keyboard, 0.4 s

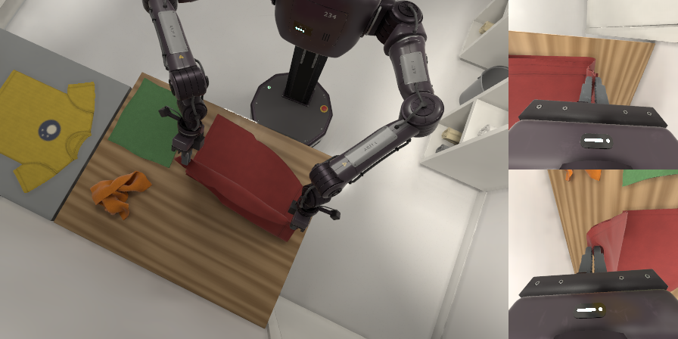R -213 917 213, -24 83 -50, 35 56 75, 4. L 140 1024 11, -19 90 -40, -38 -44 -81, 6. Base. Camera 2011, 0 98 19, 100 0 0

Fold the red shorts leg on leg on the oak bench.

R> d16 f32 w33 k1 x3 L> d7 f14 w16 k2 j1
